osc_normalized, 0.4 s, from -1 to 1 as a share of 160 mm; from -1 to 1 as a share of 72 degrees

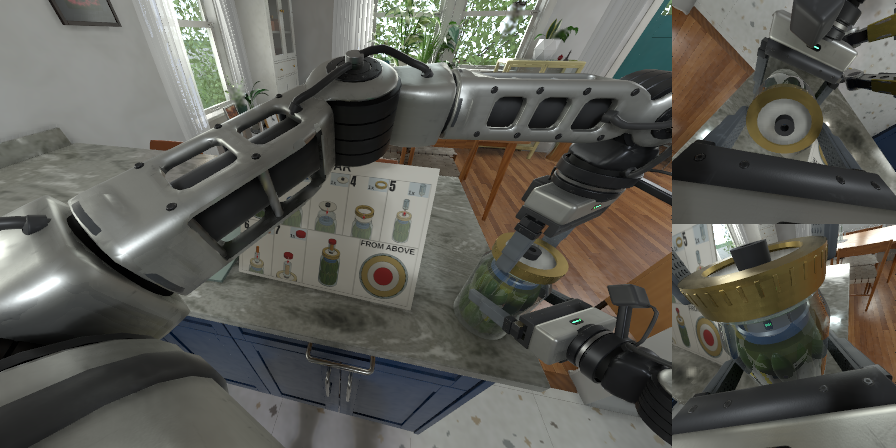R 476 -96 100, 65 68 -34, 72 -69 0, 103. L 479 -92 196, 0 0 -100, -82 57 0, 93. Base. Head 31 40. Camera 113 44 460, 65 40 -64, 52 -86 0

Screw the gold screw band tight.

[0.000, 0.000, 0.000, 0.000, 0.000, 0.000, -0.69, -0.001, 0.000, -0.025, -0.001, -0.001, -0.204, -0.51, 0.000, 0.000, 0.000, 0.000, 0.000]
